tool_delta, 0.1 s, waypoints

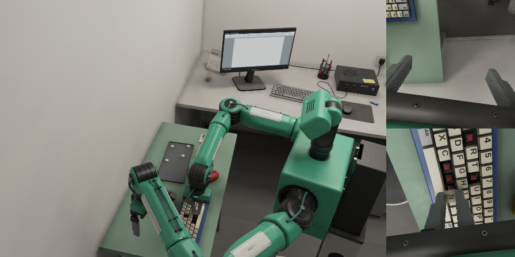R 64 1253 1118, 0 100 -1, -97 1 22, 15. L -117 1044 882, 0 100 0, -43 0 -90, 110. Base. Camera 1317, 2 59 81, 100 -4 0

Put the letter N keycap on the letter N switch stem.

R500500506500499499485 L499501500500500500500 B500500500
